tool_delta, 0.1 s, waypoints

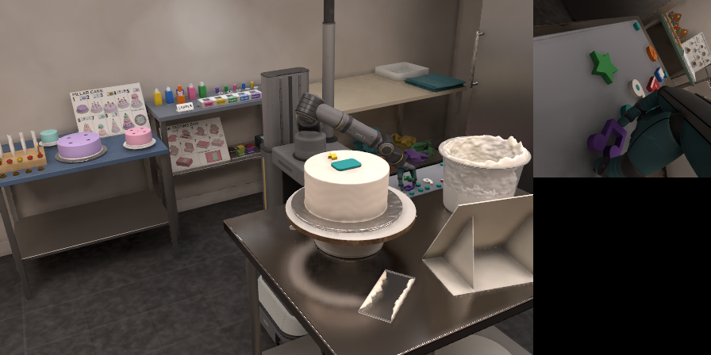R 510 878 1771, 9 98 -17, 88 0 48, 28, tips 13 12 104, 13 68 106, 5 37 62. Base. Camera 895, -2 42 91, 100 4 0

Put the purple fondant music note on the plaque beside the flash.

R500500500500500500492t500505500i500493500m500500500 B500500500
